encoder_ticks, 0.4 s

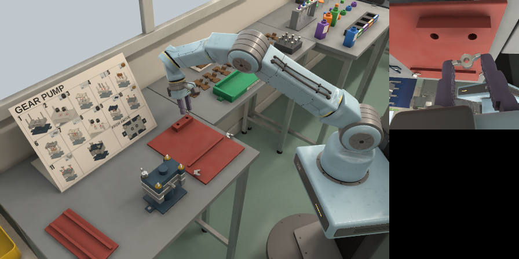R joints 21 56 -25 70 2 97 -41, 565 -284 76, -15 36 -92, -65 -74 -18, 30. Torso joints 532. Base. Camera 641 688 884, -9 -73 -68, -99 12 0
2283,2686,1760,2847,2073,3149,1584,30,532,0,0,2048

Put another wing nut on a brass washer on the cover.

2169,2554,1745,3067,2254,2820,1622,0,533,0,0,2048
